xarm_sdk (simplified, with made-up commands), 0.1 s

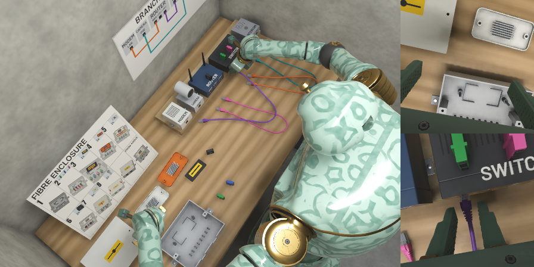R 574 -354 65, 41 0 -91, 1 -100 0, 27. L 418 385 157, 27 0 -96, 0 -100 0, 110. Base. Camera 40 399 1303, 34 -30 -89, -81 -58 -11
right.set_servo_cartesian([573.6, -353.6, 64.8, 179.9, -24.5, 0.5])
right.set_gripper_position(211)
left.set_servo_cartesian([417.5, 384.6, 157.2, -180.0, -15.4, 0.0])
left.set_gripper_position(850)
base.move(0.0, 0.0, 0.0)

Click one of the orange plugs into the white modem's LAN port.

right.set_servo_cartesian([561.7, -355.4, 87.3, 179.8, -25.0, 1.6])
left.set_servo_cartesian([417.2, 384.6, 157.4, -180.0, -15.4, 0.0])
